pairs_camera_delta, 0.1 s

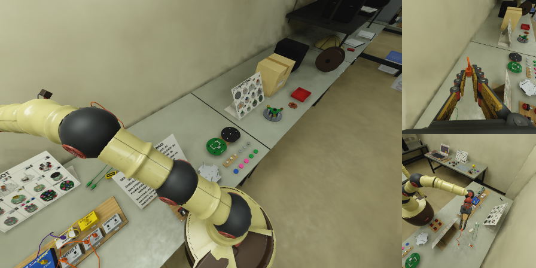R -529 -110 740, 33 -22 92, 92 30 -26, 15. Base. Camera 1076, 1 -61 -79

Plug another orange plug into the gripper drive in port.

position x=+1 y=-1 z=+0 grip=-15 | base forward=+0 left=+3 turn_left=+0.0
